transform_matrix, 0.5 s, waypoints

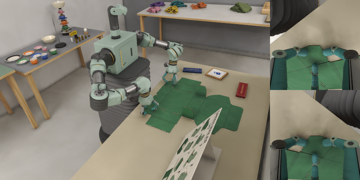R 371 -195 4, 0 17 -99, -1 99 17, 45, tips 0 -32 132, 26 15 132, -26 15 132. L 368 162 5, 0 -17 -98, -1 98 -17, 44, tips 0 32 133, 25 -14 133, -25 -14 133. Base. Camera 904 -1035 878, -49 66 -58, 84 54 -8
right matrix: -1.000 -0.009 -0.004 0.371 -0.009 0.986 0.167 -0.195 0.002 0.167 -0.986 0.004; gripper: 0.045; thumb: 0.000 -0.032 0.132; index: 0.026 0.015 0.132; middle: -0.026 0.015 0.132
left matrix: -1.000 -0.012 0.001 0.368 -0.012 0.985 -0.175 0.162 0.001 -0.175 -0.985 0.005; gripper: 0.044; thumb: 0.000 0.032 0.133; index: 0.025 -0.014 0.133; middle: -0.025 -0.014 0.133
base: 0.000 0.000 0.000

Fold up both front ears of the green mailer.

right matrix: -1.000 -0.010 -0.005 0.371 -0.011 0.985 0.171 -0.187 0.003 0.171 -0.985 0.028; gripper: 0.043; thumb: 0.000 -0.028 0.133
left matrix: -1.000 -0.010 0.000 0.368 -0.010 0.984 -0.179 0.154 0.002 -0.179 -0.984 0.029; gripper: 0.042; thumb: 0.000 0.028 0.133
